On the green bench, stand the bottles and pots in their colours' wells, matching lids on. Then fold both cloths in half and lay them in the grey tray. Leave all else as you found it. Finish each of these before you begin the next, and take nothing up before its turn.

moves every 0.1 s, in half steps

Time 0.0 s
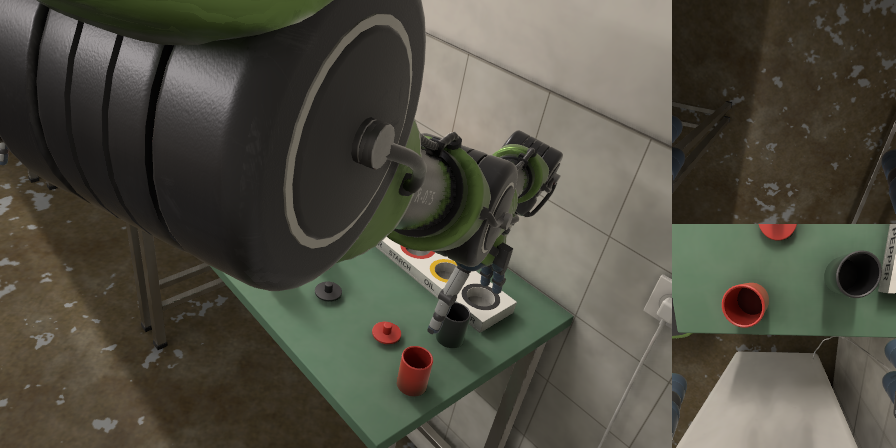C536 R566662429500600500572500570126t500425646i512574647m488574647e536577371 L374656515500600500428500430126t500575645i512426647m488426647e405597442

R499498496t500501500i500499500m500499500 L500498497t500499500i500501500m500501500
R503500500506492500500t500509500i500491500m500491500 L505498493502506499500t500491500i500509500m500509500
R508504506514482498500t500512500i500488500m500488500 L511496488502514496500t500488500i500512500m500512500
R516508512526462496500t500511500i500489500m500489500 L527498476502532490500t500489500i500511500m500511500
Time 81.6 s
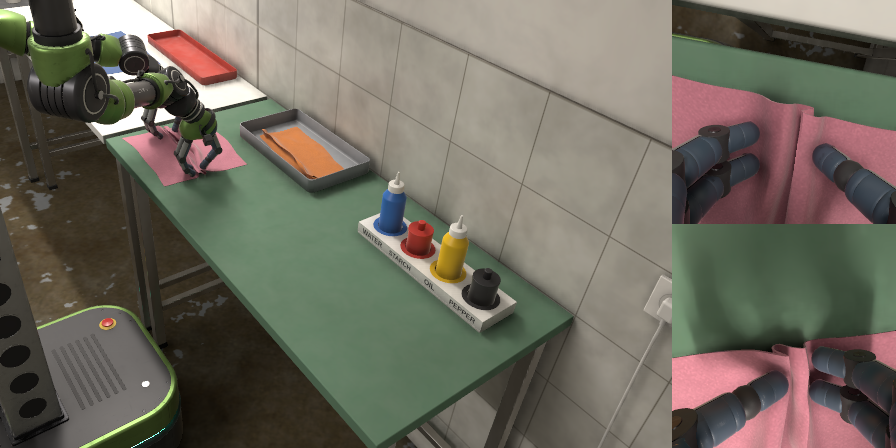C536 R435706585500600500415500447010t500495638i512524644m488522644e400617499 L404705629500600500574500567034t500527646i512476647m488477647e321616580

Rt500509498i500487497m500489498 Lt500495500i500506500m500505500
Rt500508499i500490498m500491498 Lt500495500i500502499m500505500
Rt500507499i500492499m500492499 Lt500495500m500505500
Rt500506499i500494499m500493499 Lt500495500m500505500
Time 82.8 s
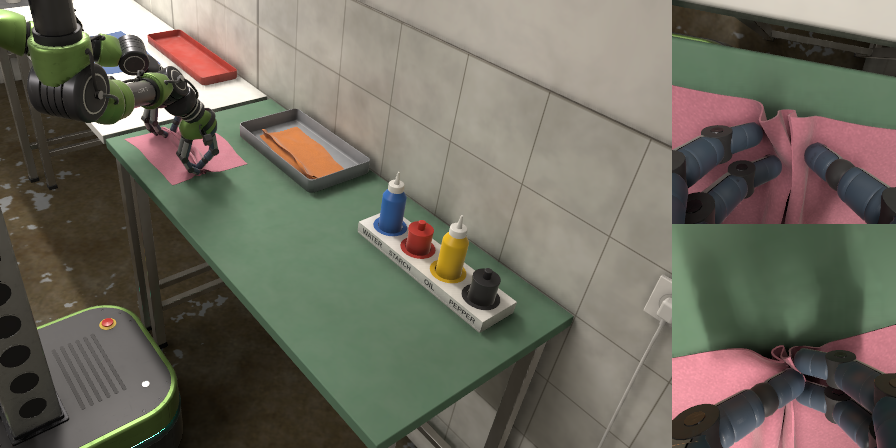C536 R435706585500600500415500447000t500504639i512515644m488514644e400617499 L404705629500600500574500567021t500522646i512478646m488492647e320616580

Rt500509496 Lt500499500m500506500
Rm500489496 Lt500497499i500501500m500503499
Rt500510495i500489496 Lt500488496i500508498m500509496
Ri500488495m500488495 Lt500480492i500515495m500514492
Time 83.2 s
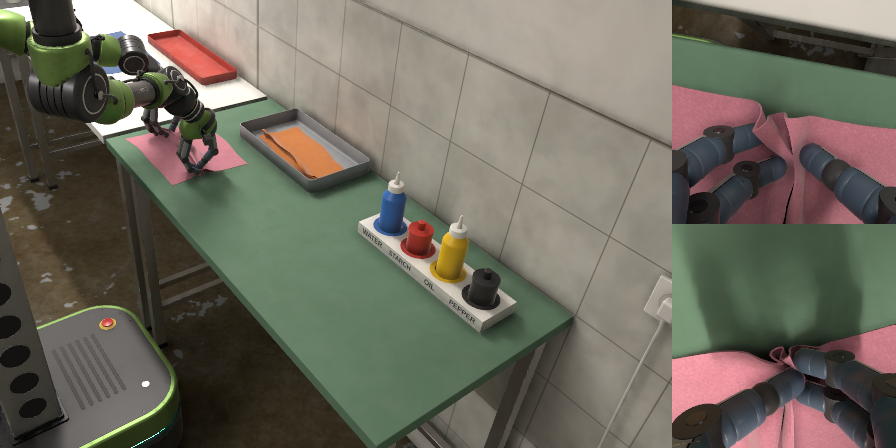C536 R435706585500600500415500447000t500504640i512515645m488513645e400617499 L404706629500600500574501567010t500516644i512481645m488497646e320616580

R502498499t500510494 L500500500t500479491i500517494m500516491
R502488499 L500488500i500513496m500514493
R500474497 L499474498t500487494
R499456498 L499456498t500487494m500516493
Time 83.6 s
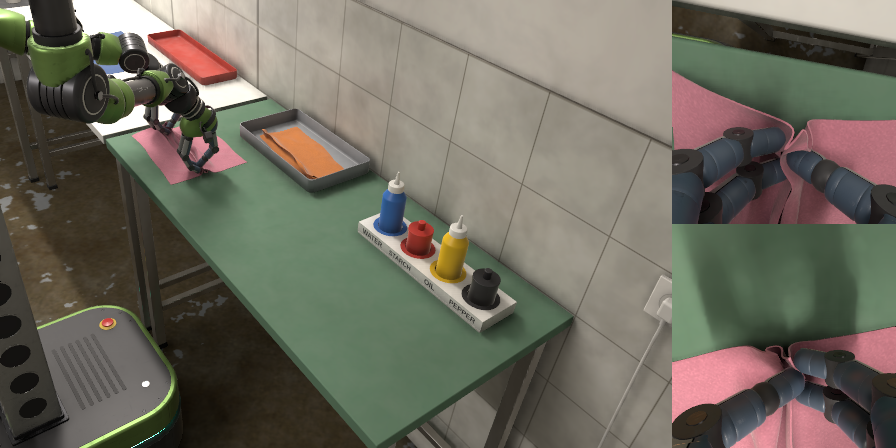C536 R435704585500600500415500447000t500504640i512515645m488513645e400617498 L404704629500600500574501567000t500510642i512492642m488498645e320616580

R499446498 L497448500t500486494
R500446497 L497448500i500505498
R502460496 L498460501m500517492
R500476497 Li500506498
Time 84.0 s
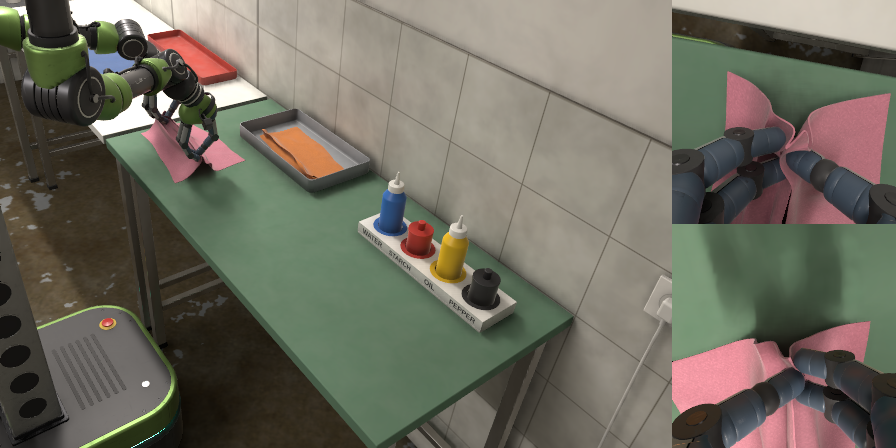C536 R436695585500600500415500447000t500504640i512515645m488513645e399617495 L404695629500600500574500567000t500510642i512492642m488498646e318616579

Lt500486493
Lt500485493
Lm500518491
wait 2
Li500506498
R499500498 L497500500
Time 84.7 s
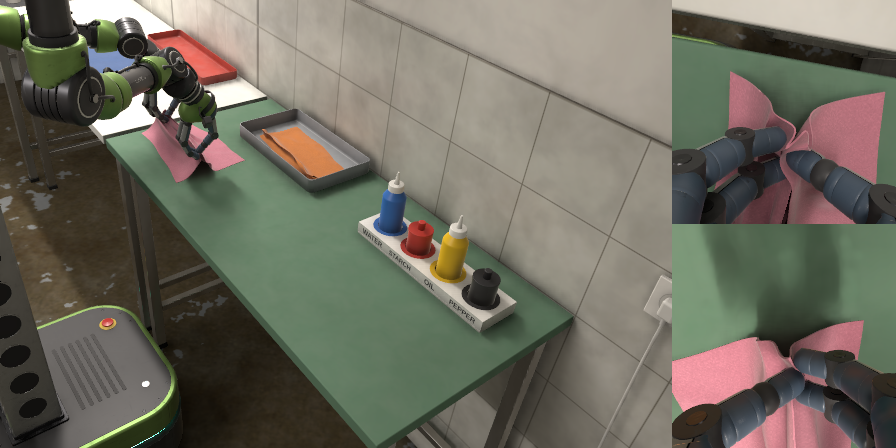C536 R436694585500600500415500447000t500504640i512515645m488513645e399617495 L404695629500600500574501567000t500510642i512493643m488498646e318616579

L496500501
hold
R499500498 Lt500484493i500506497
hold
R499500498 Li500507497
R500500500 Lt500484492m500519490
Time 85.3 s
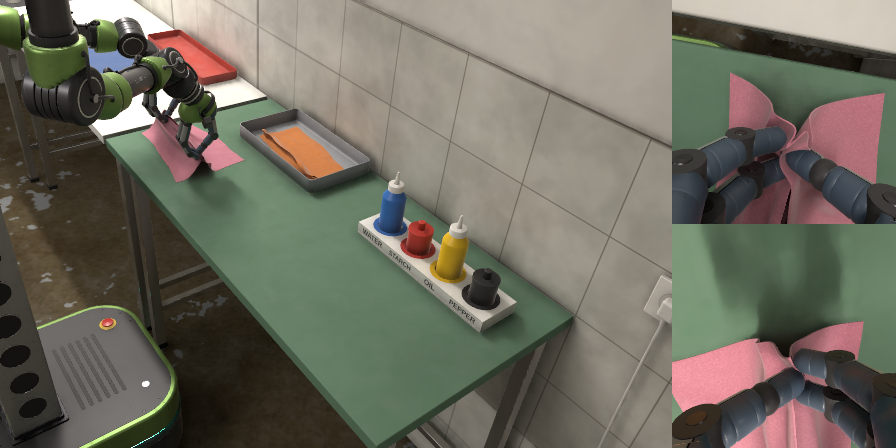C536 R435695585500600500415500447000t500504640i512515645m488513645e399617495 L404695629500600500574500567000t500510643i512493643m488498647e317616578

R501510502
R504522505
R505532506
R507532508
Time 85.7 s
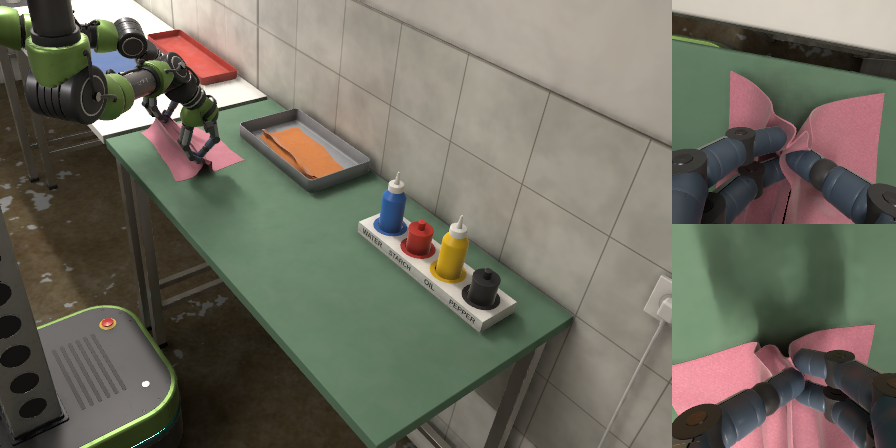C536 R436698586500600500415500447000t500504640i512515645m488513645e399617497 L404695629500600500574500567000t500510643i512493643m488498647e317616578

R504522505
hold
hold
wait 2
Rt500503498i500491497m500492497
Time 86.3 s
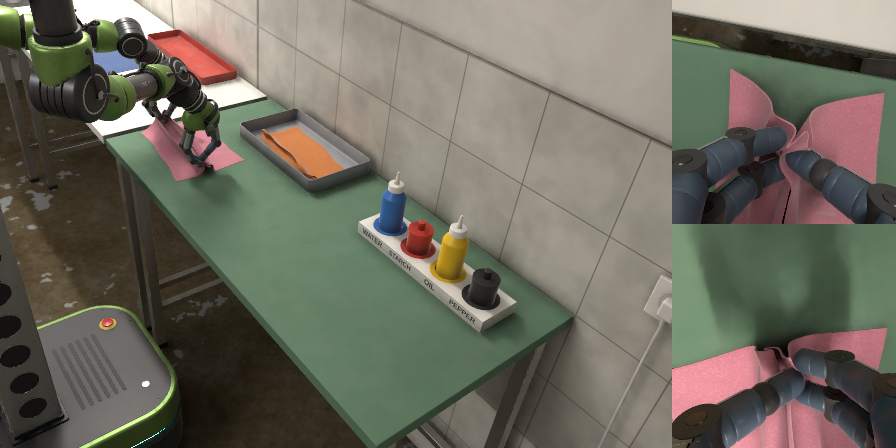C536 R437700587500600500415500447000t500504640i512515645m488513645e400617498 L404695629500600500574500567000t500510643i512493643m488498647e317616578

Rt500488503i500499500m500499500
Rt500483505i500504502m500506502
Rt500476506i500506502m500508502
Rt500482504
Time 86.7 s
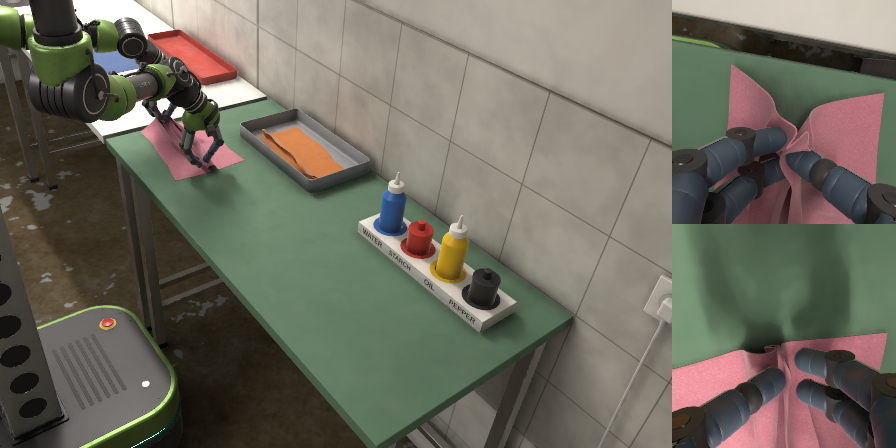C536 R437700587500600500415500447011t500489644i512517646m488517646e400617498 L404695630500600500574501567000t500510643i512493643m488498647e317616578

hold
Rt500496500m500501500
R499498498
R499486498
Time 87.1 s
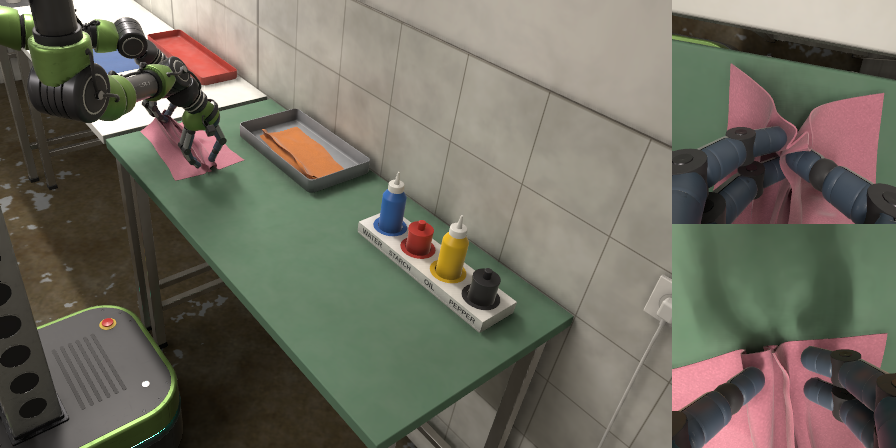C536 R437700587500600500415500447024t500479645i512520647m488520647e400617498 L404695629500600500574501567000t500510643i512493643m488498647e317616578

R496472495
R477464486
R452470473
R434488462
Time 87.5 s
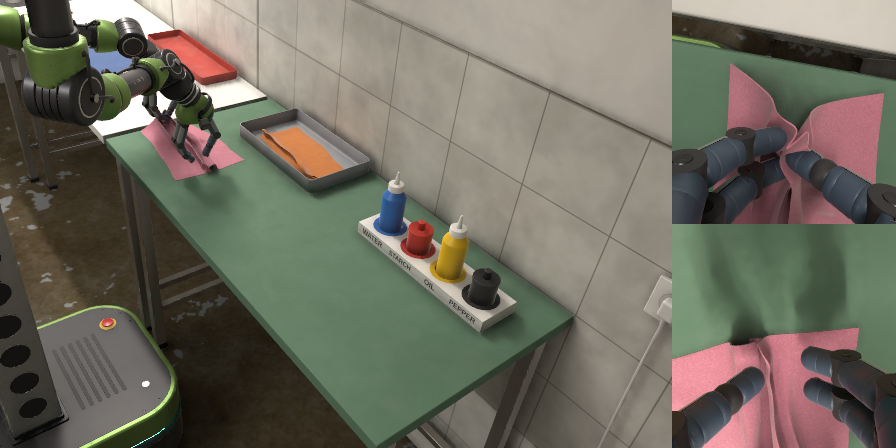C536 R432695584500600500415500447024t500478645i512520647m488520647e399617495 L404695630500600500574501567000t500510643i512493643m488498647e317616578

R430504460
R450510470
hold
R490502495
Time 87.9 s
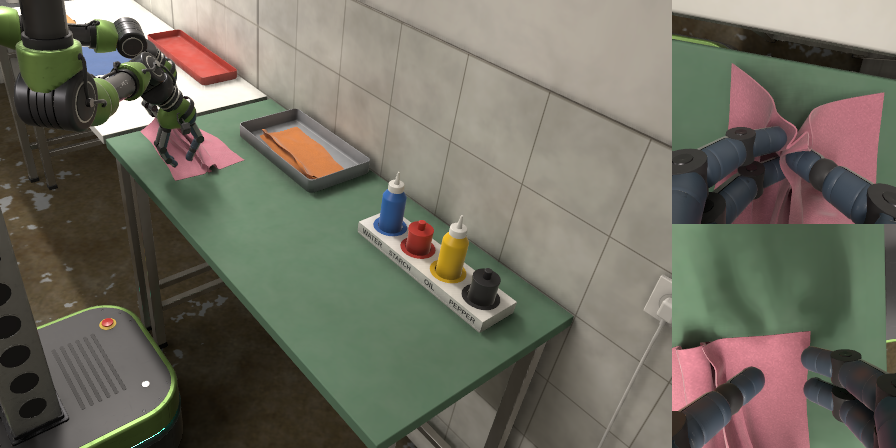C536 R424696579500600500415500447024t500478645i512520647m488520647e398617488 L404695629500600500574500567000t500510643i512493643m488498647e317616578

hold
hold
R503520513
R505538524
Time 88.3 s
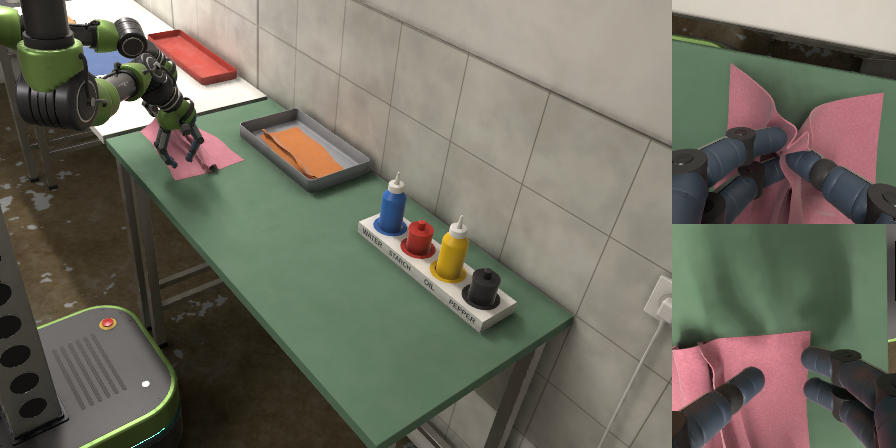C536 R424697580500600500415500447024t500478645i512520647m488520647e399617489 L404695629500600500574501567000t500510643i512493643m488498647e317616578

R505548524
R503542513
R501530504
R500518500
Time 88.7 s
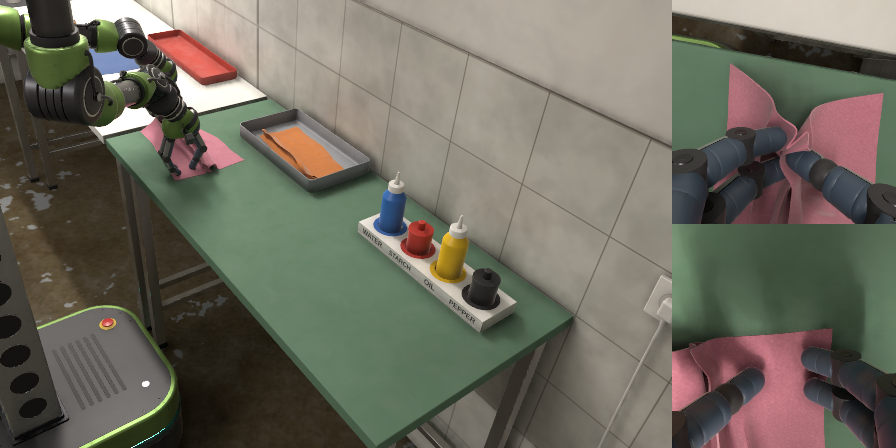C536 R425705583500600499415500447024t500478645i512520647m488520647e399617494 L404695630500600500574501567000t500510643i512493643m488498647e317616578

R499508498
R497504497
R492504494
R485504489t500501500
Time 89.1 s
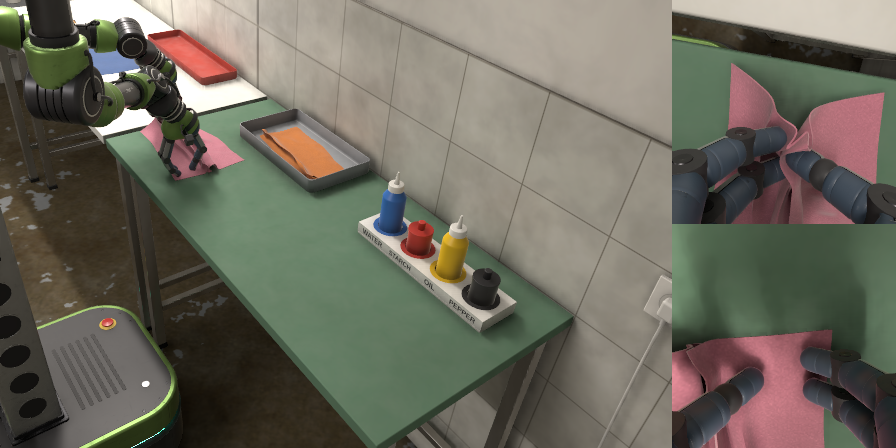C536 R425705583500600500415500447025t500478645i512519646m488519646e399617495 L404695629500600500574500567000t500510643i512493643m488498647e317616578

R477504483i500501500
R469504477
R465504472t500503500m500501501
R465504472i500503501
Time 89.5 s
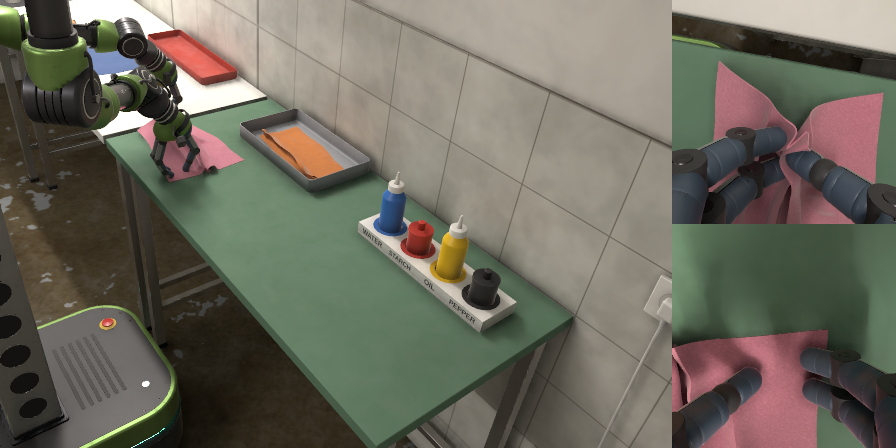C536 R420705580501600500416501447026t500476646i512519646m488519646e399617492 L404695630500600500574501567000t500510643i512493643m488498647e317616578

R468504475t500504500m500502501
R473504478
Rt500505499
Rt500506499
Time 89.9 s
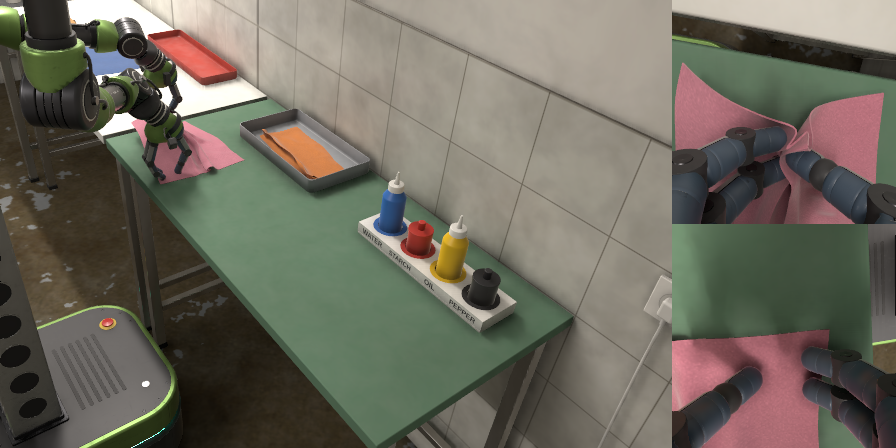C536 R417705578501600500415501447025t500477646i512520647m488519647e400617489 L404695629500600500574501567000t500510643i512493643m488498647e317616578

hold
R496504493
Rt500503499m500503501
hold
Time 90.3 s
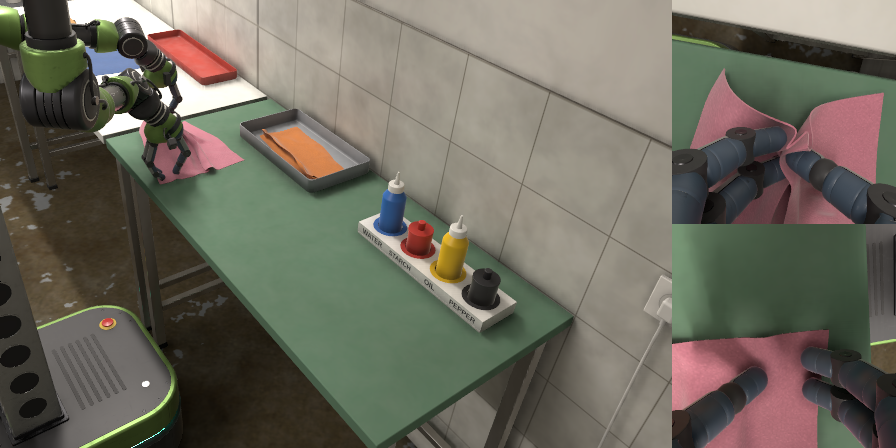C536 R417705578500600500415500447022t500481645i512519646m488519647e400617488 L404695629500600500574501567000t500510643i512493643m488498647e317616578

Rt500502499
Ri500503501
R498500494t500494501i500508501m500508501
R498488494t500485500i500518500m500519500
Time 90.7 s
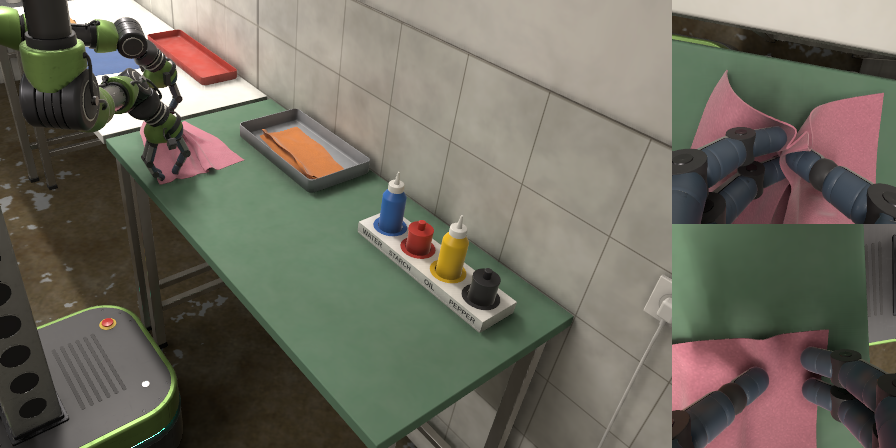C536 R416705578500600500415500447024t500479645i512521646m488520647e400617488 L404695629500600500574500567000t500510643i512493643m488498647e317616578

R500474497t500485501i500521500m500522500
R510456505t500489500m500517499
R522446516i500503500m500503500
R541448528i500497500m500496500
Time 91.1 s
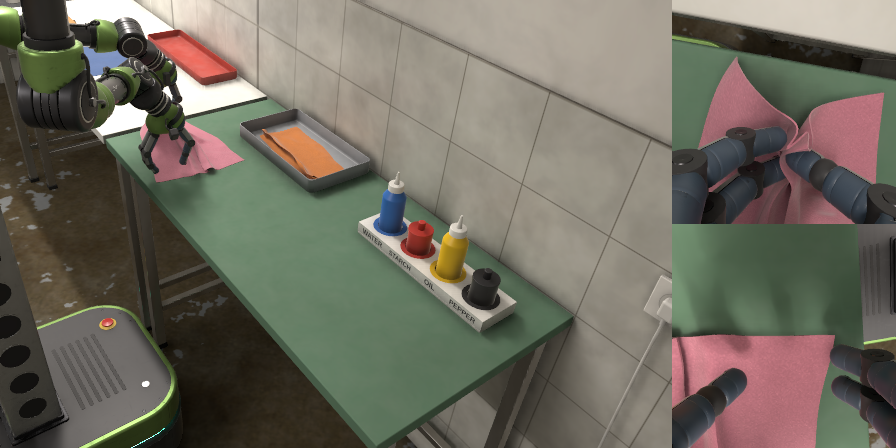C536 R419698579500600500415500447055t500466646i512538647m488538647e399617487 L404695629500600500574500567000t500510643i512493643m488498647e317616578

R556458539i500495500
R565474547m500496500
R565488547
R554496538
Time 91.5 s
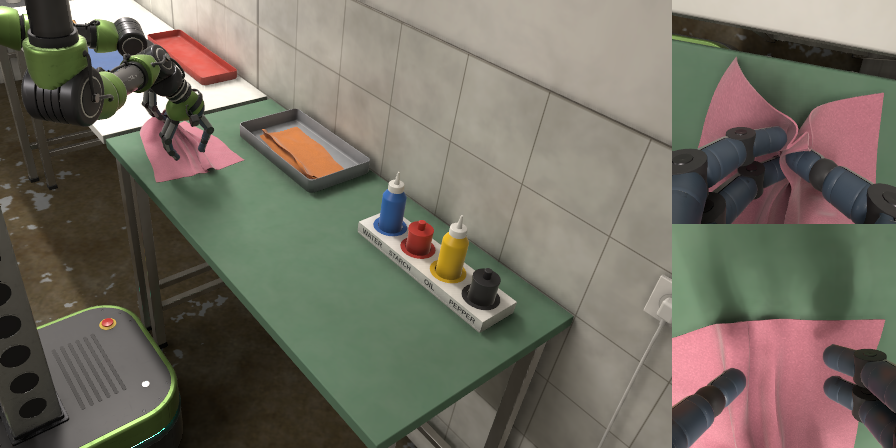C536 R429694587499600500415499447051t500466646i512534646m488533647e399617494 L404695629500600500574500567000t500510643i512493643m488498647e317616578

R539498527
R520498514
hold
R500498500
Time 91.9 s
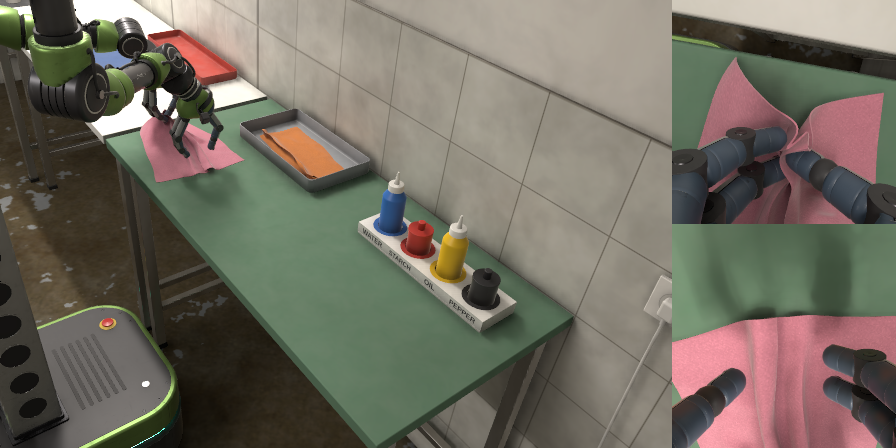C536 R433694589500600500415499447051t500466646i512534646m488533647e400617498 L404695629500600500574500567000t500510643i512493643m488498647e317616578

hold
hold
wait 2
R503520495500502500500
R506540489
